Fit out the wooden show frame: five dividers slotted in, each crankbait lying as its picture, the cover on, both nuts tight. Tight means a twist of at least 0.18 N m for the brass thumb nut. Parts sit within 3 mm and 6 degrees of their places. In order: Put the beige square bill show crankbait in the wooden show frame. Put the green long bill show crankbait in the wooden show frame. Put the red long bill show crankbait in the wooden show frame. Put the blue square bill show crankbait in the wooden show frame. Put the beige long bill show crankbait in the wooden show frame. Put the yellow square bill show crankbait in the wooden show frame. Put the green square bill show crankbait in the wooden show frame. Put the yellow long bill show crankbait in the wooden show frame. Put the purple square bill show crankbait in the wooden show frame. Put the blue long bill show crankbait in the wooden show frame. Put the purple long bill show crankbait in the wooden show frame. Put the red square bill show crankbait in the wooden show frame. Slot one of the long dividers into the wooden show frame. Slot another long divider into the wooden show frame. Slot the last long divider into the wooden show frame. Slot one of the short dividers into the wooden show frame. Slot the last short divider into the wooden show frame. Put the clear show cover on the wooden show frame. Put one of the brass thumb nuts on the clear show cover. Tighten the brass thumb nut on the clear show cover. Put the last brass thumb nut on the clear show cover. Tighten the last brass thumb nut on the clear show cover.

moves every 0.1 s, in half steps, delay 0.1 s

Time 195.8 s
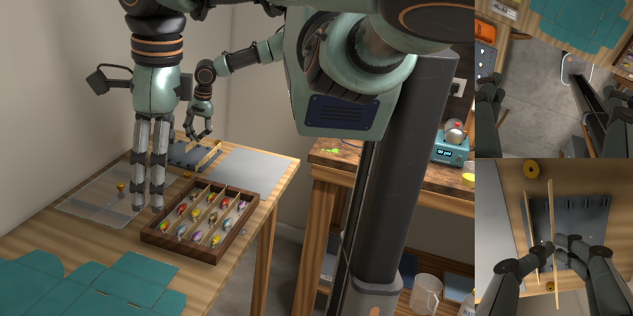C527 R473666604489599504408489537000t500493645i512507646m488507646e551573593 L478573383500600499503501600126t500575645i512426647m488426647e537502330

B501556499
R502492489502500502500 B502558500
B502552499
B501540499
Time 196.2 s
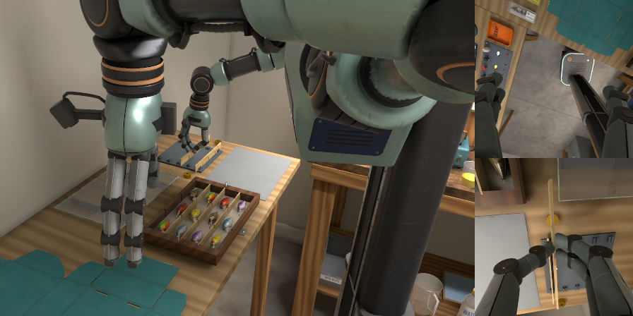C527 R472664578489599505408488537000t500493645i512507646m488507646e550572570 L476574357500600501503499600126t500575645i512426647m488426647e535503306

B500527500
B500512500
hold
hold
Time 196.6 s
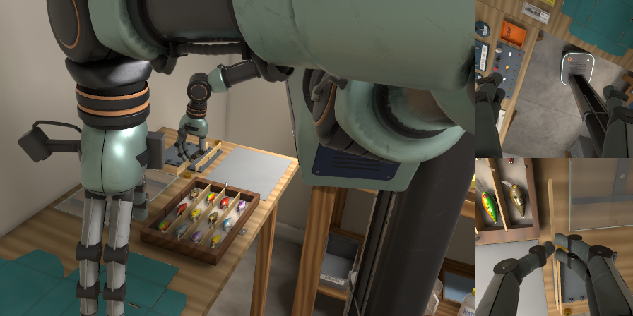C527 R471664566489599505408488537000t500493645i512507646m488507646e550573556 L476575344500600501503499600126t500575645i512426647m488426647e535501294

hold
hold
hold
hold
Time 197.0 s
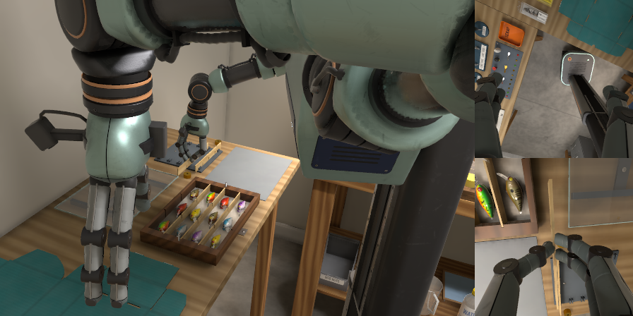C527 R472665568489599504408488537000t500493645i512507646m488507646e550573557 L475574347500600500503500600126t500575645i512426647m488426647e535502295

hold
hold
hold
R504500491500492500500
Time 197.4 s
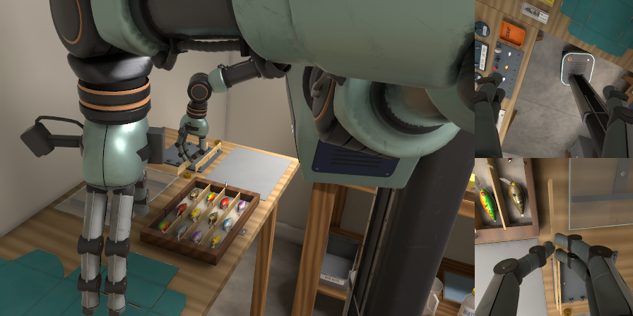C527 R471665567489599505408488537000t500493645i512507646m488507646e550573557 L475574345500600500503500600126t500575645i512426647m488426647e535502294

R507500476502484498500
R511498459503472495500
R516500441505460493500
R520502424506446490500
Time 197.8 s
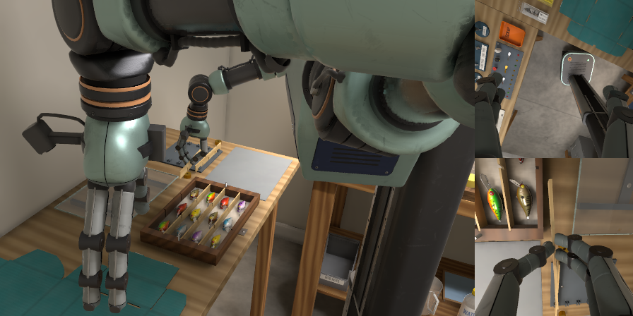C527 R473665563490599505404489526000t500493645i512507646m488507646e551573557 L475574346500600500503500600126t500575645i512426647m488426647e535502294

R523504409506436489500
R526504396506426489500
R528504385507418486500
R529504383509416486500t500523487i500480490
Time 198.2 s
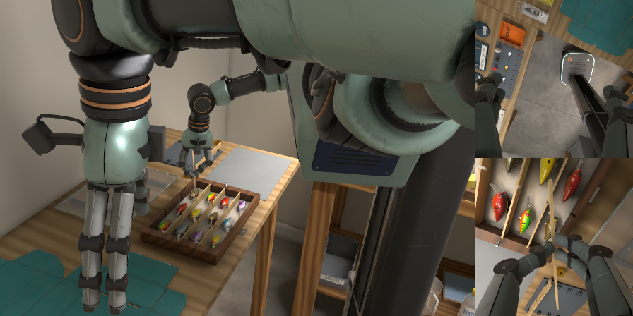C527 R478666544495600506402497479000t500493645i512507646m488507646e555582551 L475574346500600500503500600126t500575645i512426647m488426647e535502294

R529504383507418486500
R527504390507422486500
R524504405508430488500
R521504420506442490500
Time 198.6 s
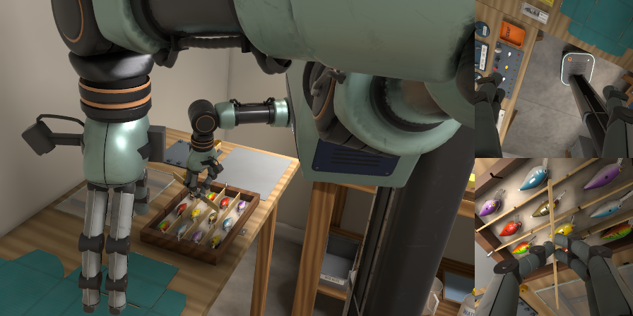C527 R484667520500599511432508427000t500493645i512507646m488507646e562604528 L475574346500600500503500600126t500575645i512426647m488426647e535502294

R518506441505456493500
R510516463503472495500
R506524482501486496500
R503518497
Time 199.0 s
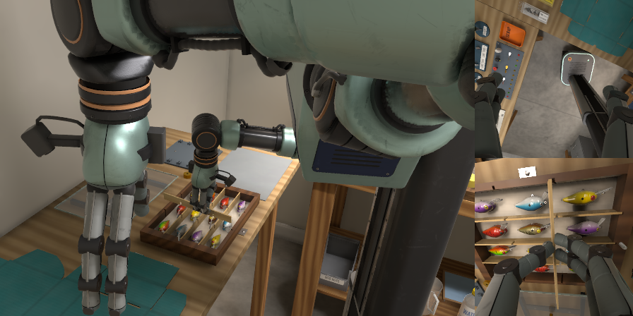C527 R488669506501599515461514409000t500493645i512507646m488507646e566613503 L475574345500600500503500600126t500575645i512426647m488426647e535502294

hold
hold
hold
R502506498500500502500
